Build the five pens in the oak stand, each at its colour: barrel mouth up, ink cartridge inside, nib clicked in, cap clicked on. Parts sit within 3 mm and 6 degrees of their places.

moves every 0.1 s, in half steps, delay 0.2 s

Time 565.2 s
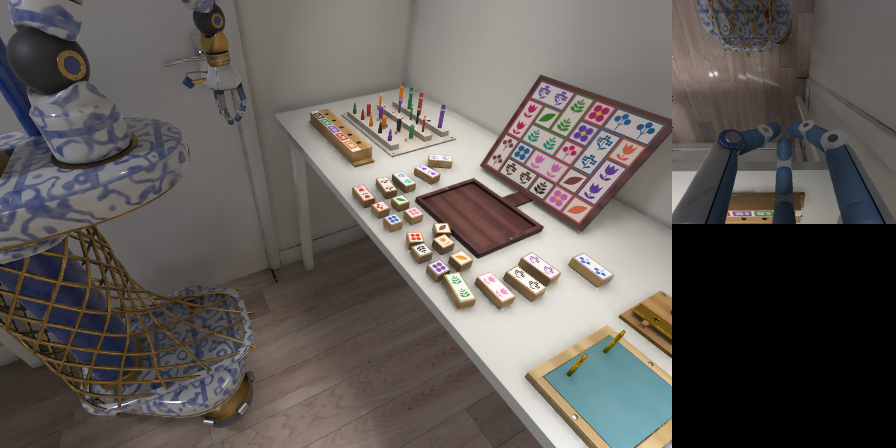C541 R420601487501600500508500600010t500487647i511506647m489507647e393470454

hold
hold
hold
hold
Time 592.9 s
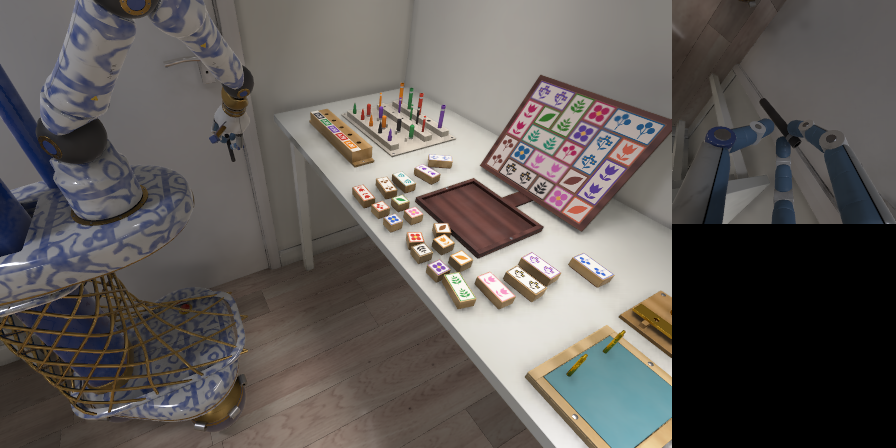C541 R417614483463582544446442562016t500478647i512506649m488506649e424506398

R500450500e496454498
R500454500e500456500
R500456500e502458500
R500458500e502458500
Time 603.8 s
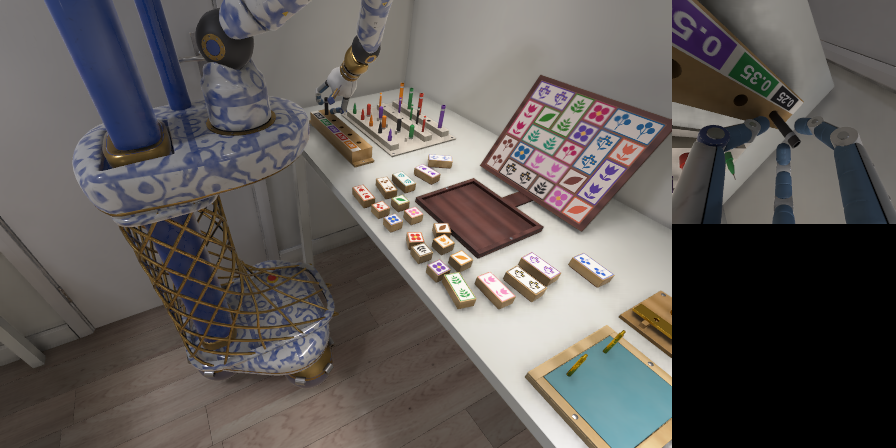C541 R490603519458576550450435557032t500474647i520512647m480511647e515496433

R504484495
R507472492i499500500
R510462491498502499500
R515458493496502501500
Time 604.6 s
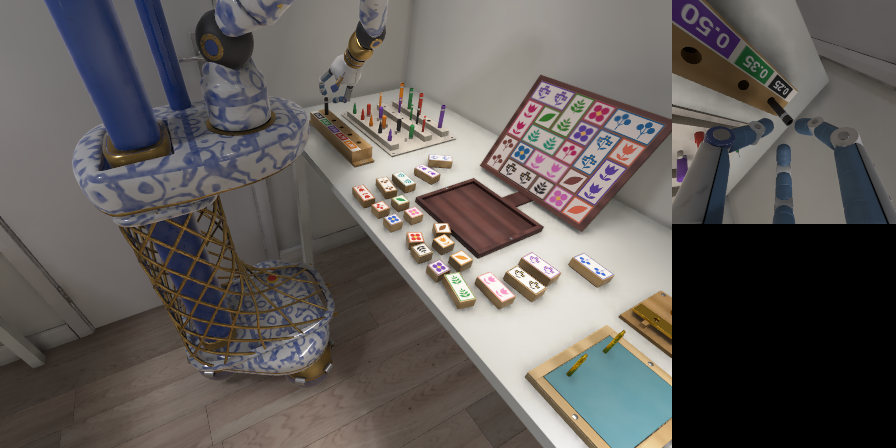C541 R496594518460579547452438562029t500478647i519512647m480511647e508486434

R581492529472522496500
R580490531472524494500
R578492531473526492500
R581494529474526490500
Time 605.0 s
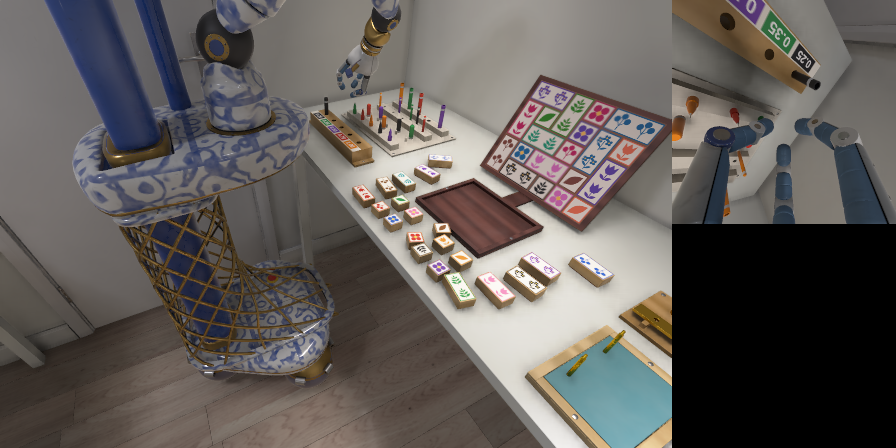C541 R512593524468588536461453579029t500478647i519512647m480511647e505483449

R581494529474526490500
R580496531474526489500
R580498531476526489500
R581500529477526487500
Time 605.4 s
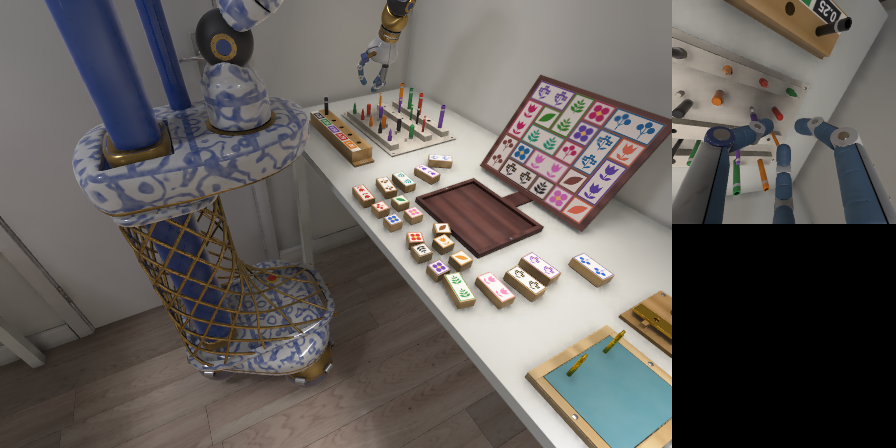C541 R529591530479595524475471592029t500478647i519512647m480511647e504485463

R581500529478528485500
R579500529478528485500
R574502529480526486500
R566506524483522488500
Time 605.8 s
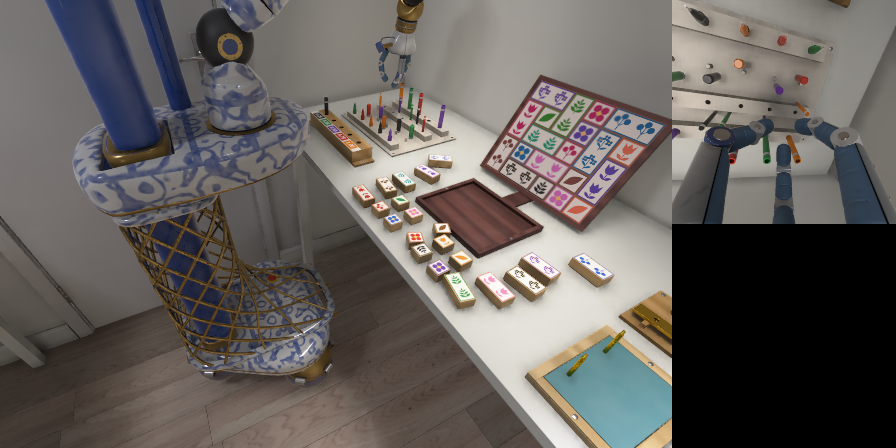C541 R547591536490599511492488599029t500478647i519512647m480511647e504494477

R547512517489516490500
R531516509493510491500
hold
R504504501499502497500
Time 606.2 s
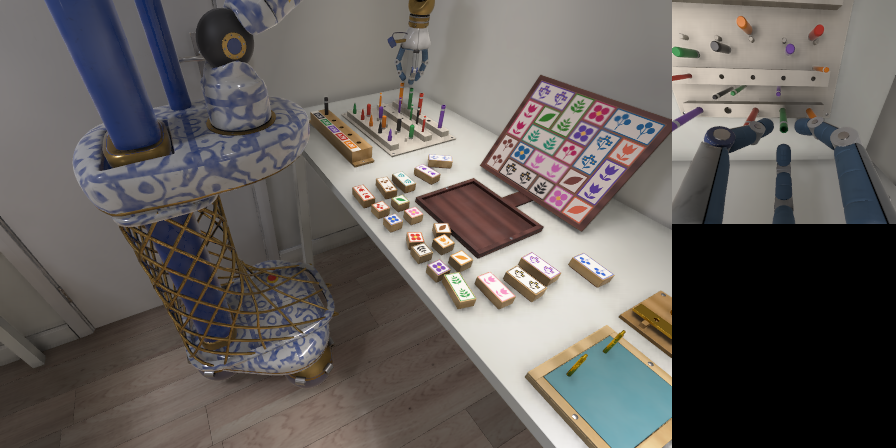C541 R558592540498600501505499600029t500478647i519512647m480511647e505502485

hold
hold
R499510502t500502500i498498500m503499500
R501522504t500507497i492495496m508496497
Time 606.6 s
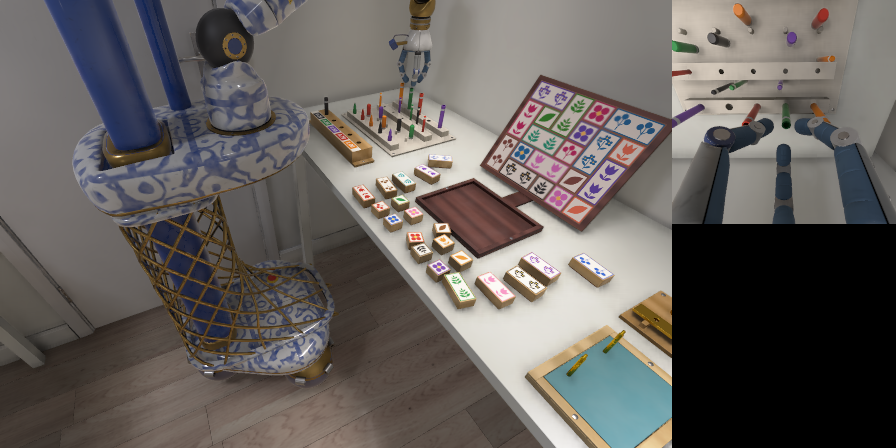C541 R560593540500600500507500600029t500478647i519512647m480511647e505505486

R501532504t500502500i498499500m502499500
R500536500
R499530497
R500522500
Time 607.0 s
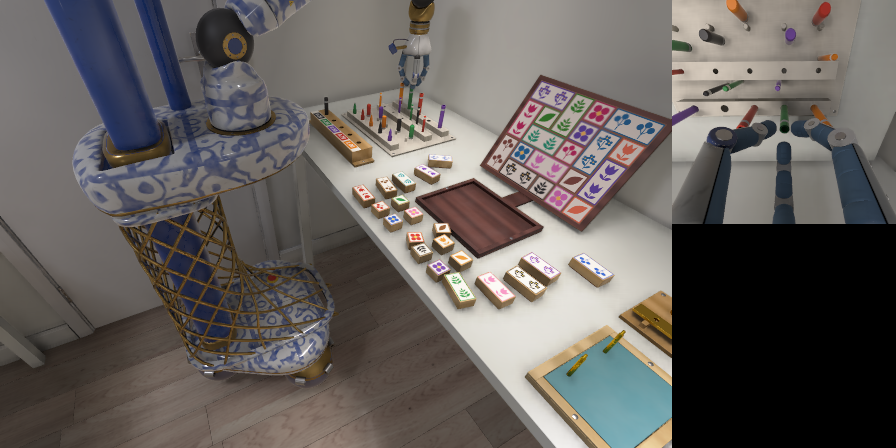C541 R560598541500600500507500600020t500482646i515509646m484509645e506508488

R500510500i501500500
hold
hold
hold
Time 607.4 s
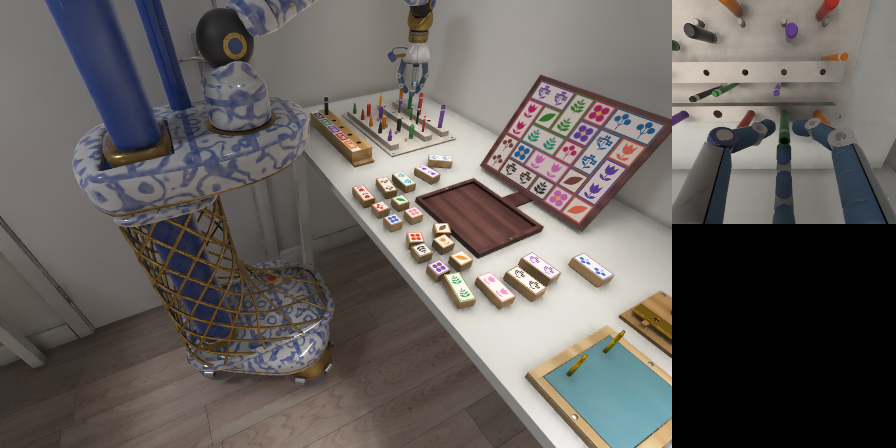C541 R560602541500600500507500600024t500480647i517510647m483510646e507509488

Rt500503500i497498500m502499500
Rt500505500i495497500m504498500
Rt500506500
Ri496498500m504498500
Rt500505498i494497497m506497498
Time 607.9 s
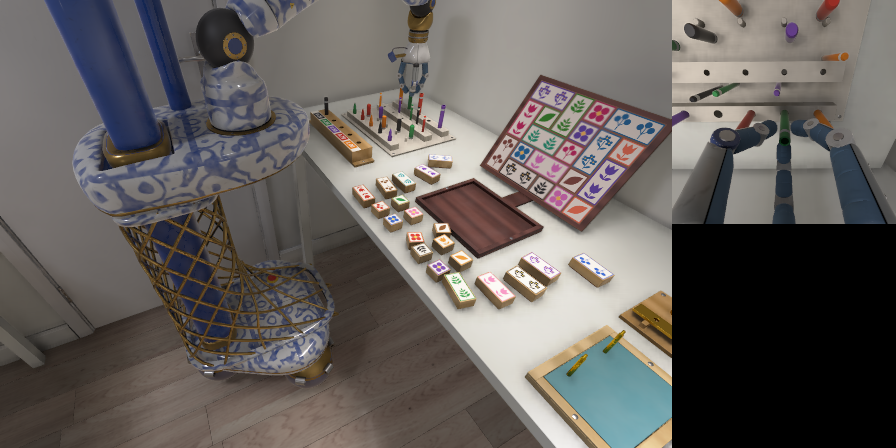C541 R560602541500600500507500600018t500483647i514508647m485509647e507509488

Rt500514493i483490489m517490490
R500498500t500503499i497498499m503498499
R500484500t500499501i501501501m500500501
R498464499t500502499i496499499m504498498
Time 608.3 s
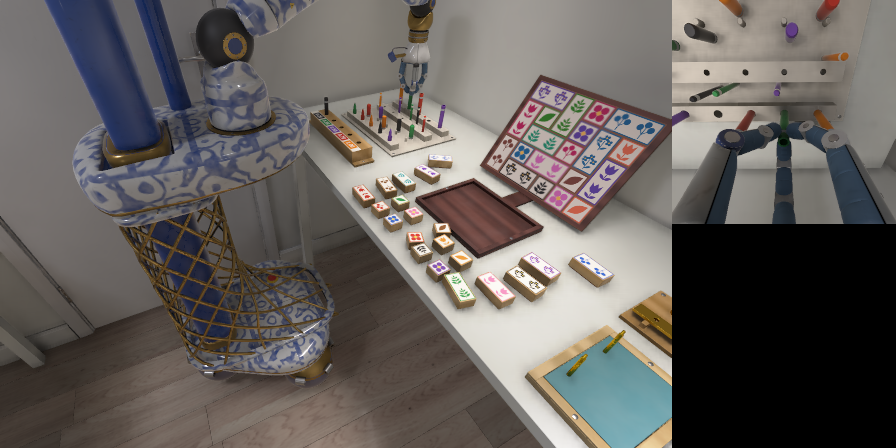C541 R560602541500600500507500600008t500488646i510505645m489507646e507509488

R493438495t500509495i488494493m512493493
R484420492i488493492
R460416481t500507497i491495495m509494495
R434426470t500507497i490495495m510494495
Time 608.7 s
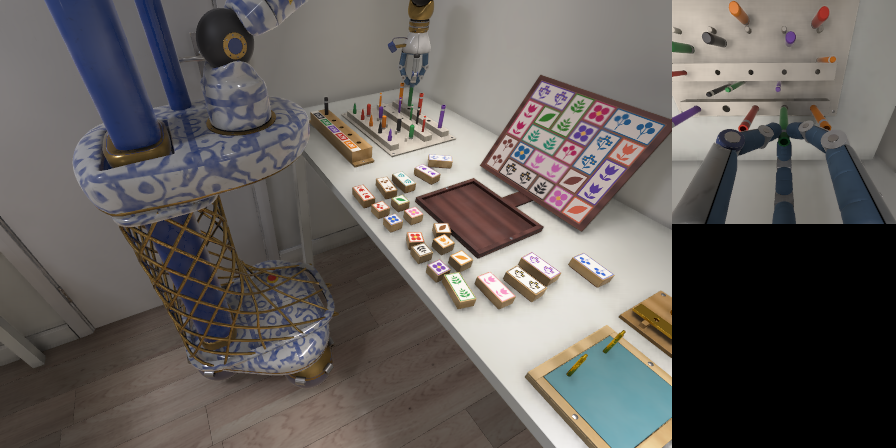C541 R559593540500600500507500600008t500488646i510506646m489507646e505505487

R417444459499500502500t500509496i488493493m512493493
R406464455i488494493
R401482451t500508496i490494494m510494494
R397492450t500506497i491495495m508495495
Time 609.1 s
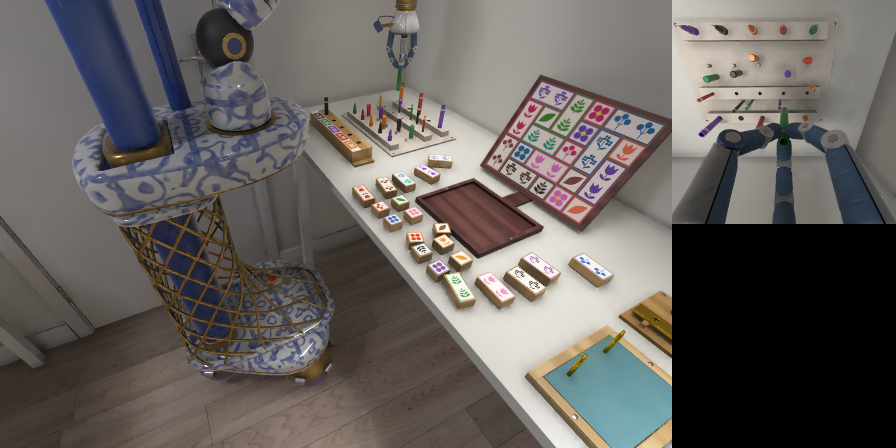C541 R545579534501600500507500600008t500488646i510505646m489506646e496486480

R397502450t500505497i492496496m507495496
R398508452i493497496
R398514452
R398516452t500507496i490495494m509495495
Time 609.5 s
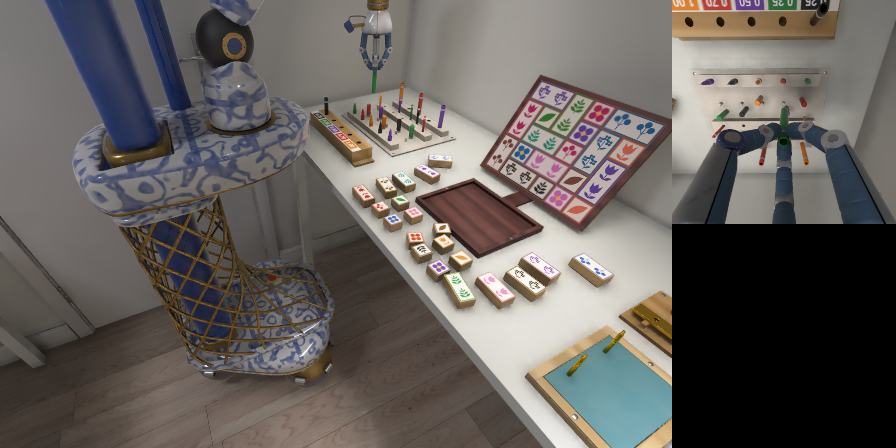C541 R521578522501600500507500600008t500488646i510505646m489506646e480469469

R405518452t500510495i487493492m512493493
R413518458t500512494i485492490m514491491
R433514467t500513493i483491489m516490489
R453510478m517490489
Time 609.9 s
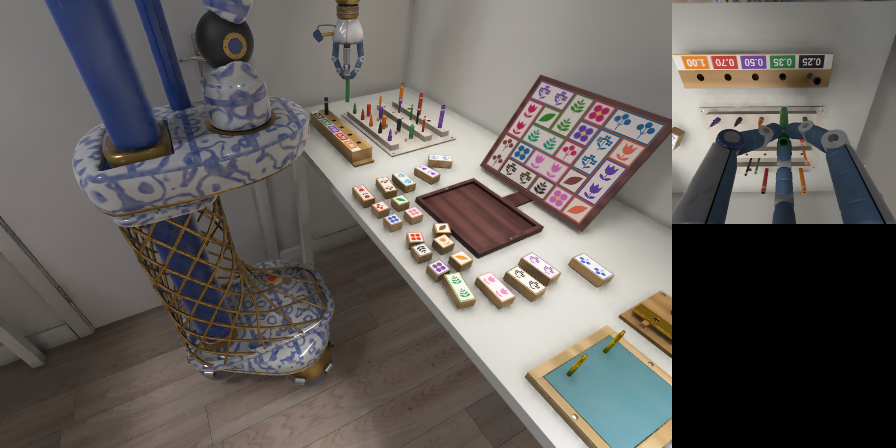C541 R504581513500600500507500600008t500488645i510505645m489506646e472463465

R476504489t500513493i483491489
Rt500514493i482490489m517489489
R501500498i482490488
hold
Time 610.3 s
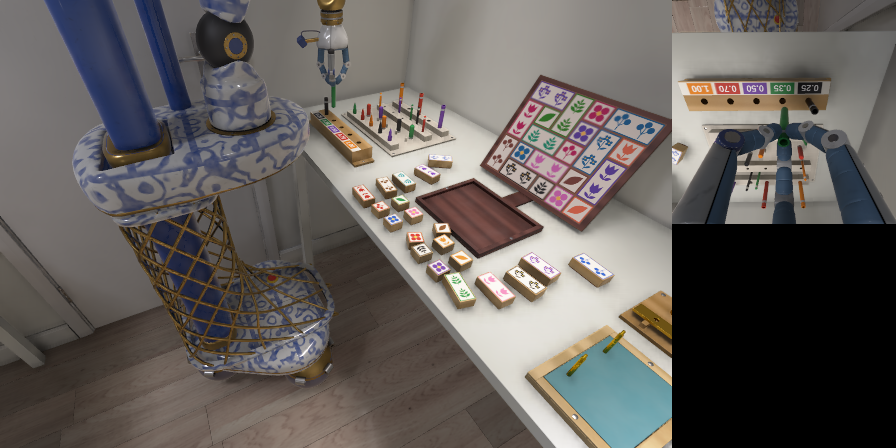C541 R495583509500600500507500600007t500489645i510505645m490506645e466461462

R500502500t500512493i483491489m516490490
R499514497t500511494i485492491m515491491
R500528494i486493491m514492491
R502538494t500510495i486493492m513492492
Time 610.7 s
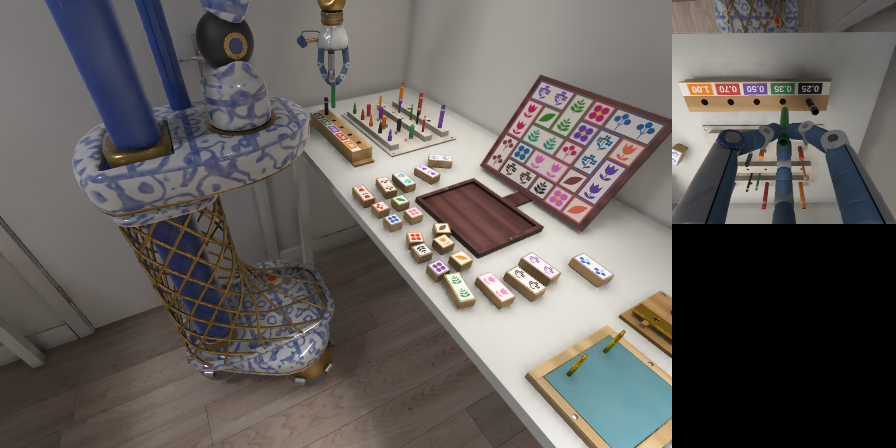C541 R495584509500600500507500600007t500489645i510505645m490506645e467461462

R501540498
R500530500i487493492
R500520500
R500516500t500509495m512492493
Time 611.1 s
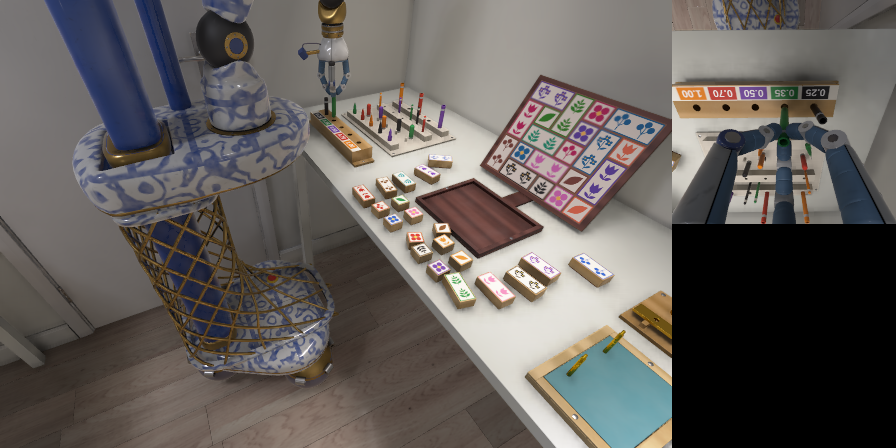C541 R495591508499600500507500600007t500489646i510505645m489506645e471463466

R500516500
R500524500
R500534500i488493493
R499534502t500510495i487493492
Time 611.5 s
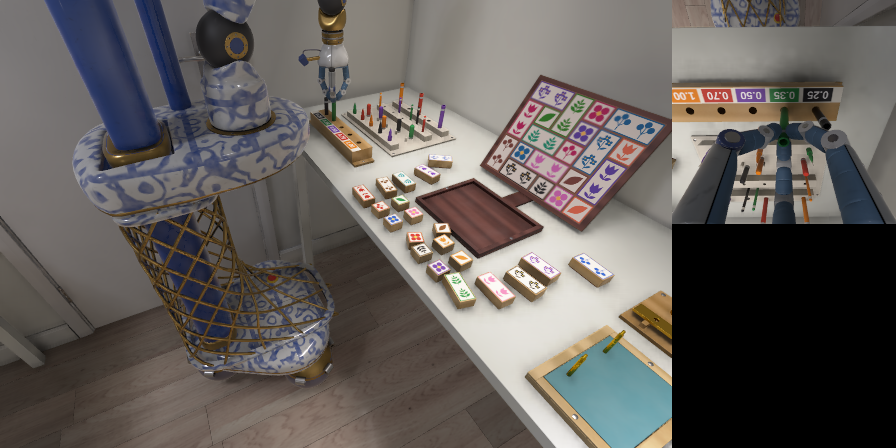C541 R495596509500600500507500600007t500488646i510505645m489506645e474466469

R498526499m513492492
R500514500
hold
R500500500
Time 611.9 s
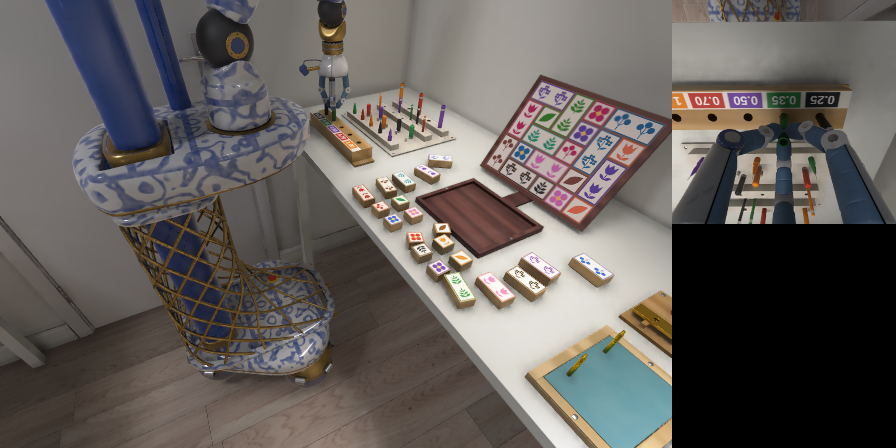C541 R495602509500600500507500600007t500488646i510505645m489506645e476468473

hold
Rt500508496i490495494m510494494
R500500500t500503499i496498498m503498498
R500502500t500499500i501500500m499500500
Rt500499500i501501500m499501500
Rt500498500i502501500m499501500
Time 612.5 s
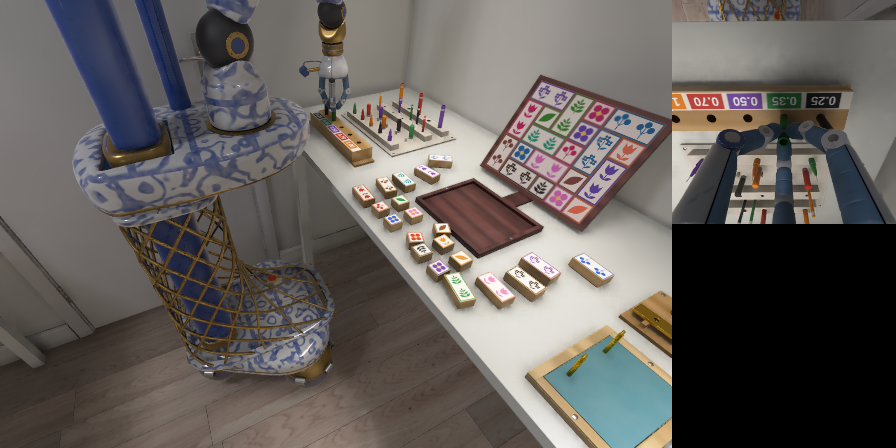C541 R495602509500600500507500600011t500487646i511506646m488507646e477469473

R500498500t500498500i502501500m498501500
R500494500t500493500i505503500m495503500
R500484500t500493500i506504500m494503500
R503472499i505503501m495503501
R513464498i504502501
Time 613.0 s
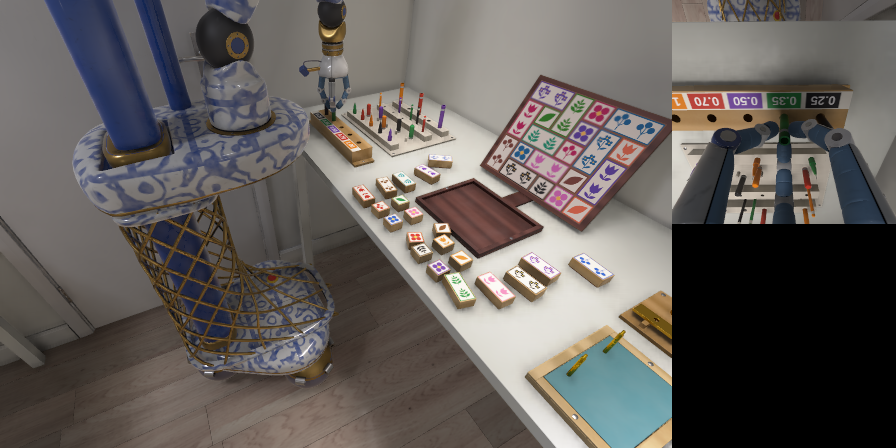C541 R495600509500600500507500600020t500481646i515508645m484509646e476468472

R532466499t500499501i502501501
R559472496
R583478494
R598484493t500499500
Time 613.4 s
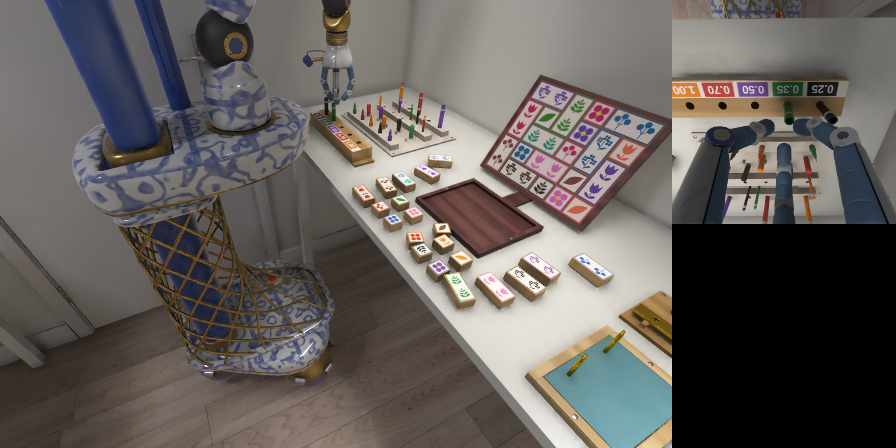C541 R502594508500600500507500600027t500479647i519510646m482511647e476466467

R605490492
R609492493
R609494493
R607496492
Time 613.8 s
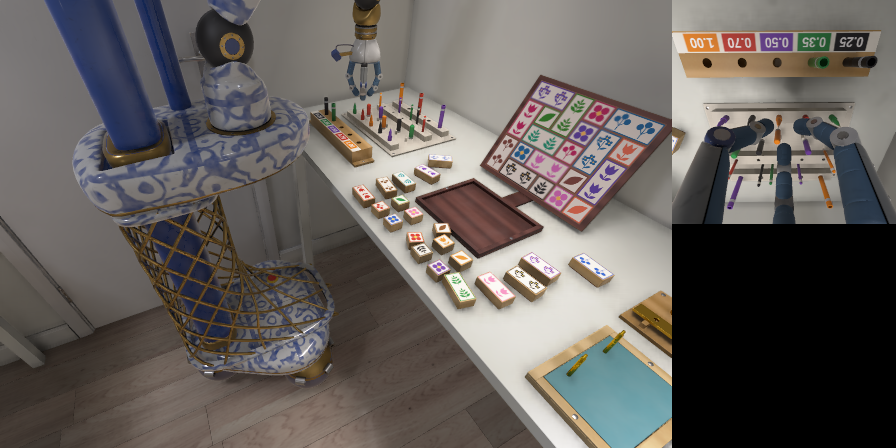C541 R523591507499600500507500600027t500478647i519510646m482511647e485470465

R607498492
R607500492
R607502492
R605506492
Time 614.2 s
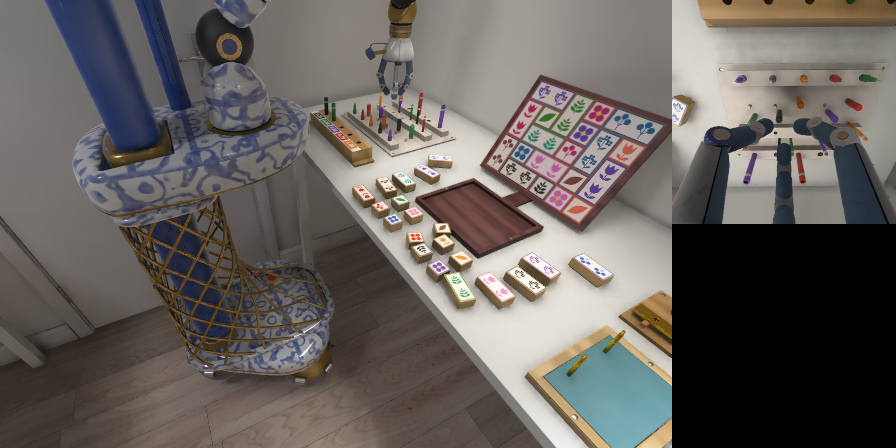C541 R546591506499600500507500600027t500478647i519510646m482511647e497478465

R605506493
R598508493
R589512494
R568514495
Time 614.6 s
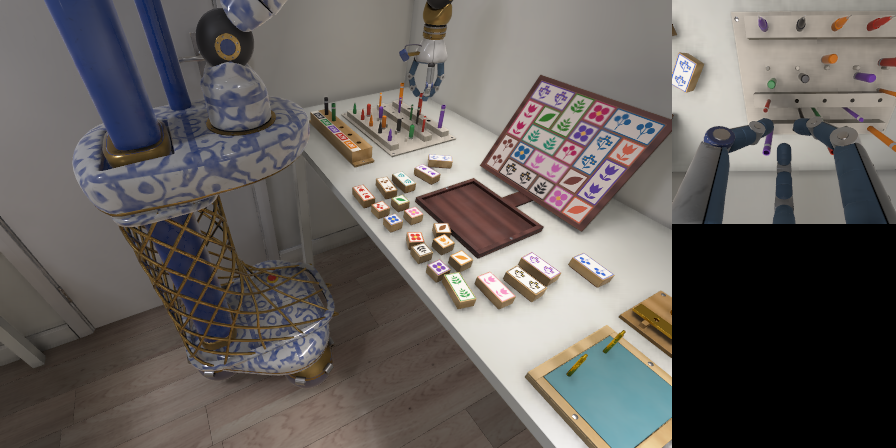C541 R567592504499600500507501600027t500478647i519510646m482511647e508491465

R546512497
R523506500
hold
hold
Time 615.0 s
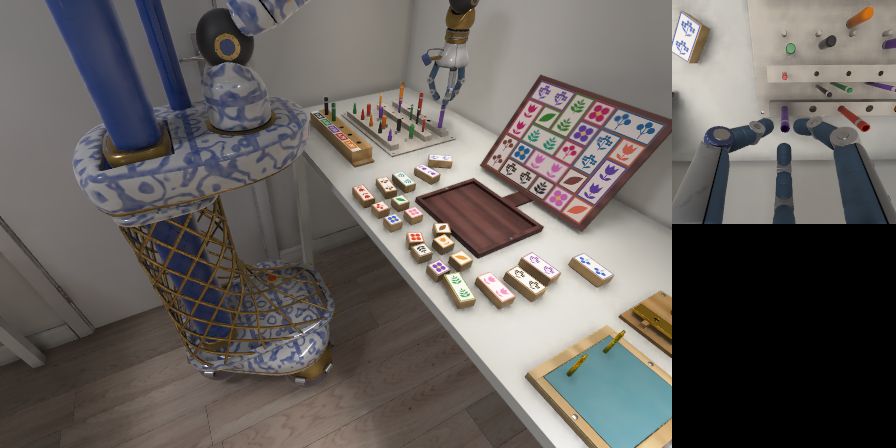C541 R578594503499600500507500600027t500478647i519510646m482511647e514500466

hold
hold
R499510502t500502500i499500500m501499500
R499520504t500506498i493496497m508495497
R501528504t500502500i499500500m501499500
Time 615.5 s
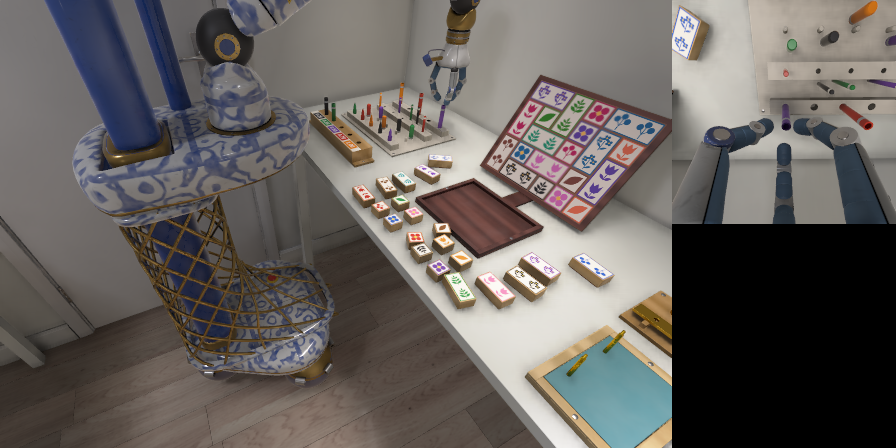C541 R578594503500600500507500600027t500478647i519510646m482511647e514501466

R499532502t500507497i491495496m509495496
R500528500t500498501i502502501m497502501
R500518500
R500508500
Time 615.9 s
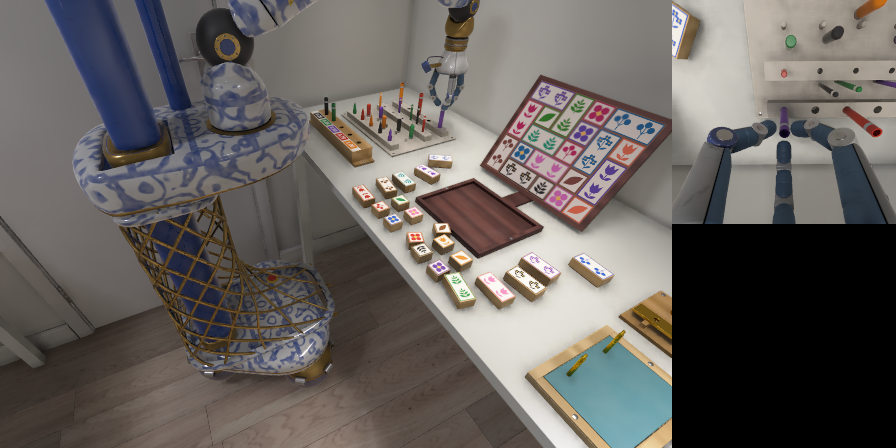C541 R578601504499600500507500600016t500483645i513508645m487507645e515504467

hold
Ri501500501
hold
Rt500503500i499499500m502499500
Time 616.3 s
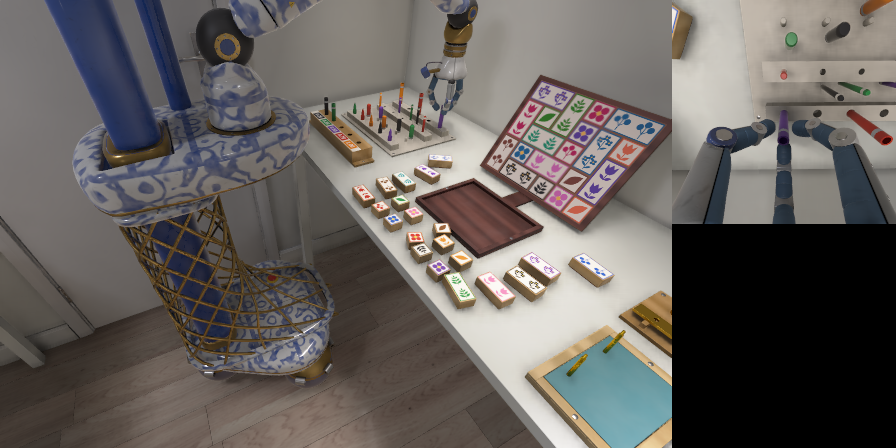C541 R578602504500600500507500600023t500480647i517510646m483510646e515504468

Rt500505500i496497500m503498500
Rt500505500m504498500
Rt500505500i496498500m504498500
Rt500501500i499499500m501500500
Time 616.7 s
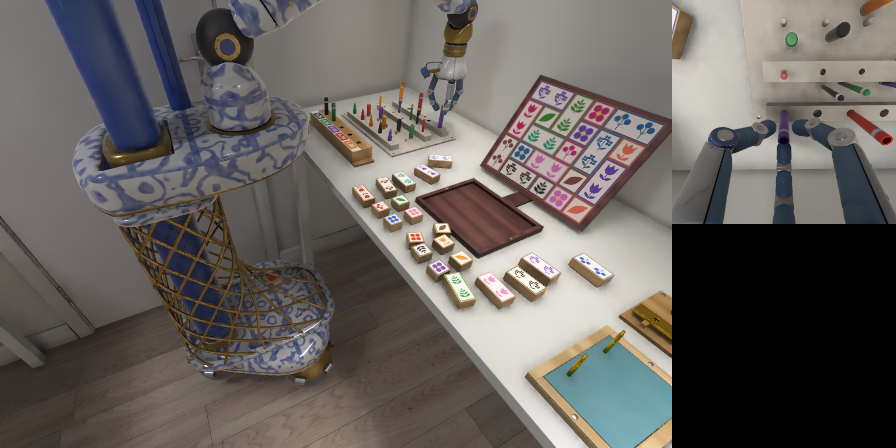C541 R578602504500600500507500600019t500483647i515509647m485509646e515504468

Rt500510495i487493493m512493493
R500496500t500501500i498499500m501499500
R500482500t500507497i492495496m508495496
R498466499t500515492i482490488m518490489
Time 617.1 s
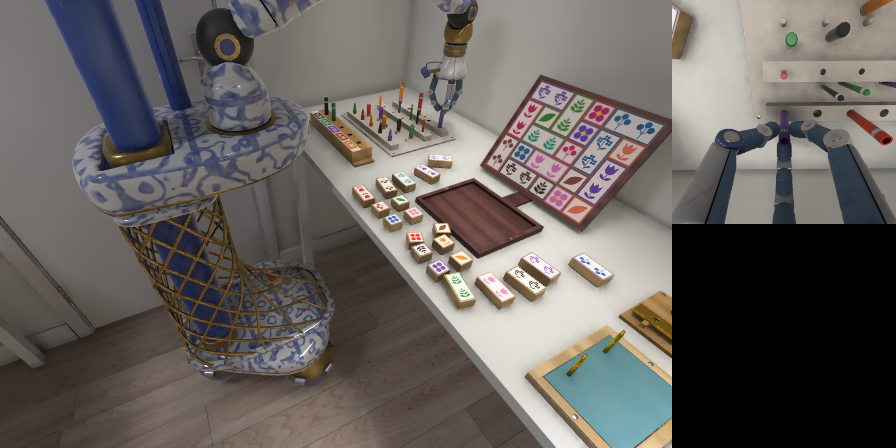C541 R578602504500600500507500600009t500488646i511506645m489507645e515504468

R486458497t500522486i474485479m526485480
R469456497t500518489i478488484m523487484
R442456496t500515491i481489487m520488486
R415460493500498500500i482490488
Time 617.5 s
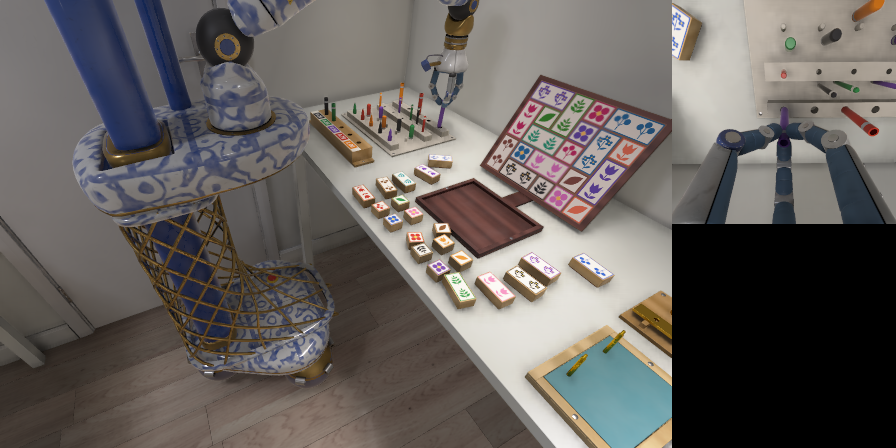C541 R576595504500600500507500600006t500489645i509505644m489507645e512497466

R397464490t500516491i481490487m520487485
R389468489
R386472491
R384474490
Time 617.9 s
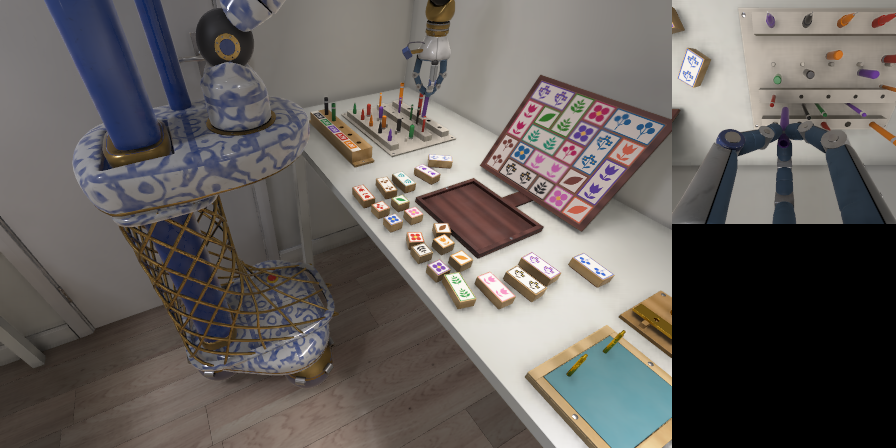C541 R561588503501600500506500600007t500489645i509505644m489507645e503484463

R384478490
R383480489
R383484489
R384490490
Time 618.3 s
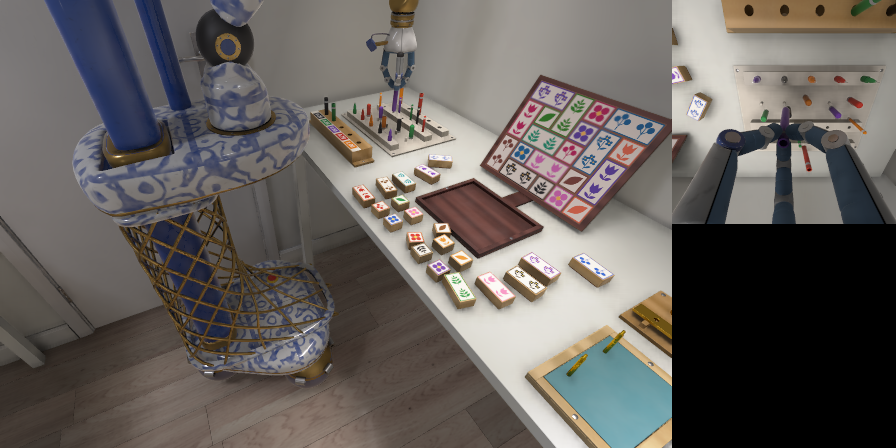C541 R534582500501600500507500600007t500489645i509506644m489505645e483467459

R388498491i483488488m522490486
R397504490
R422512493
R448516496
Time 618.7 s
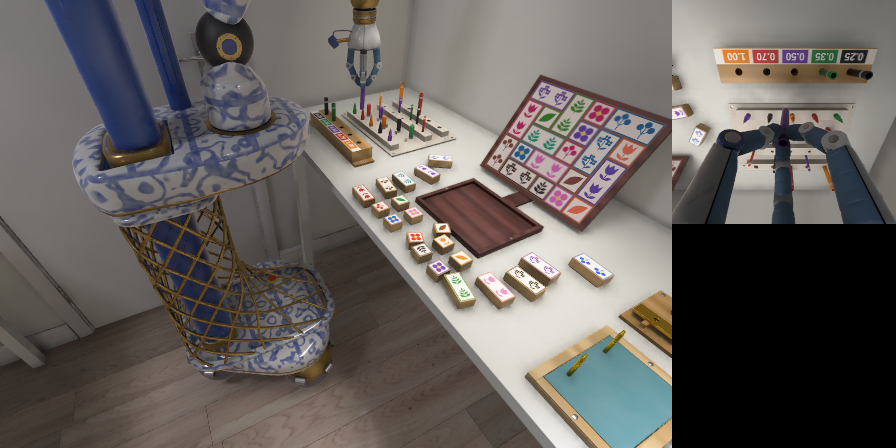C541 R511581498501600500507500600007t500489645i509506645m489505645e469460456

R475512499
hold
Rt500515491i483488488m521490486
hold
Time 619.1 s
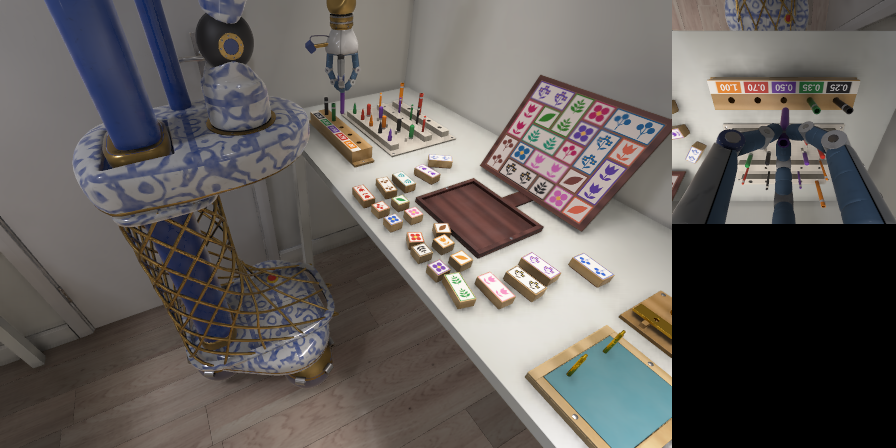C541 R501583497500600500507500600007t500489645i509506645m489506645e466459456

R500500500
hold
R499508497
R500524494
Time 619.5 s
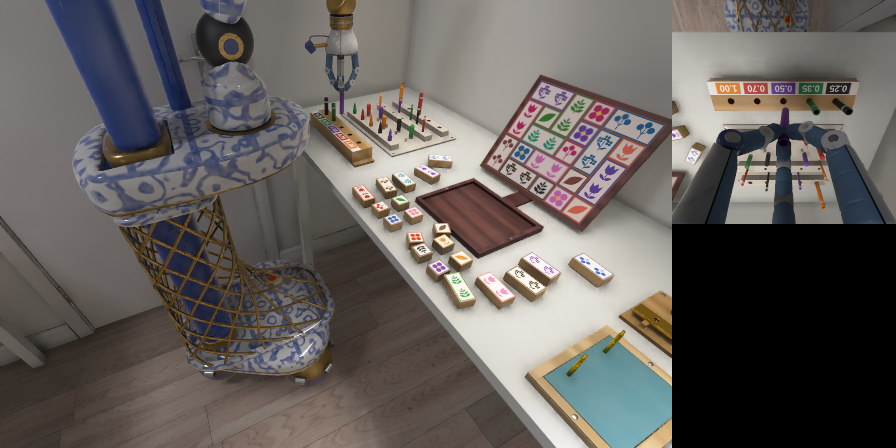C541 R501583497500600500507500600007t500489645i509506645m489506645e466460456

R500536494
R501540496
R501536498
R500526500
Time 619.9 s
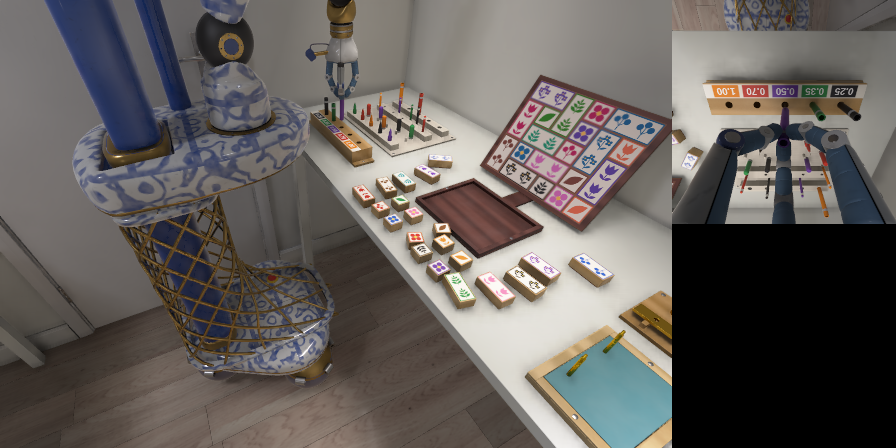C541 R501590496500600500507500600007t500489645i509506645m489506645e471462459

R500518500
R498514499
R500520500
R499530502t499516491i483488488m522490485
